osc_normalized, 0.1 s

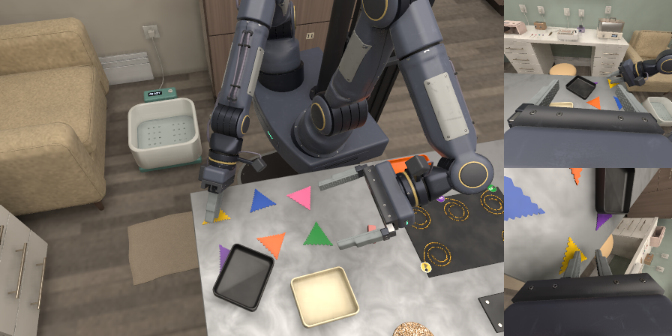R 433 314 27, 43 56 -71, 43 57 70, 27. L 238 481 205, 92 -18 -36, -20 -98 -2, 110. Camera 481 707 785, -20 -53 -83, -94 35 0

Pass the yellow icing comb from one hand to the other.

[-0.002, 0.001, -0.008, 0.000, 0.000, 0.000, 0.50, 0.000, 0.000, 0.000, 0.000, 0.000, 0.000, -1.00]
